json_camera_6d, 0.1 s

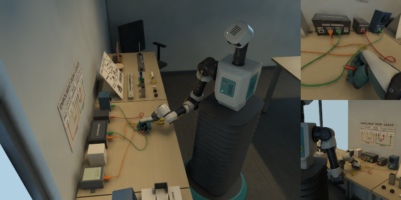R -54 226 1508, -22 96 18, -87 -27 41, 0, tips 18 35 106, 19 57 107, 6 43 69, -10 40 61, -21 41 55. Base. Camera 1048, -1 -82 -58
{"arm": {"position": [-0.054, 0.226, 1.508], "rotation": [-0.442, 0.064, -0.895, -0.870, -0.274, 0.410], "gripper": 0.000, "thumb": [0.018, 0.035, 0.106], "index": [0.019, 0.057, 0.107], "middle": [0.006, 0.043, 0.069], "ring": [-0.010, 0.040, 0.061], "little": [-0.021, 0.041, 0.055]}, "base": [0.000, 0.000, 0.000]}

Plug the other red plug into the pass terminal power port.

{"arm": {"position": [-0.054, 0.227, 1.509], "rotation": [-0.443, 0.064, -0.894, -0.870, -0.272, 0.411], "gripper": 0.001, "thumb": [0.019, 0.041, 0.103], "index": [0.020, 0.050, 0.104], "middle": [0.006, 0.043, 0.066], "ring": [-0.010, 0.041, 0.058], "little": [-0.021, 0.040, 0.054]}, "base": [0.000, 0.000, 0.000]}
